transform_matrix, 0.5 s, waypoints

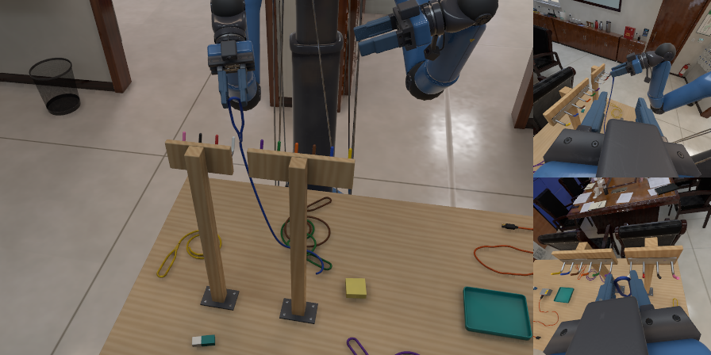R 564 -225 541, 83 5 -55, 2 -100 -6, 29. L 524 41 645, 2 -96 -28, -100 -2 1, 52. Camera 1487 -132 1151, -74 -3 -67, 0 100 -4
right matrix: 0.553 0.019 0.833 0.564 -0.040 -0.998 0.049 -0.225 0.832 -0.061 -0.551 0.541; gripper: 0.029
left matrix: 0.016 -1.000 0.020 0.524 -0.279 -0.023 -0.960 0.041 0.960 0.009 -0.279 0.645; gripper: 0.052

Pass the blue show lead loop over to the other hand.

right matrix: 0.582 -0.217 0.784 0.557 -0.130 -0.976 -0.174 -0.295 0.803 0.000 -0.596 0.507; gripper: 0.020
left matrix: 0.015 -1.000 0.020 0.523 -0.279 -0.023 -0.960 0.041 0.960 0.009 -0.280 0.645
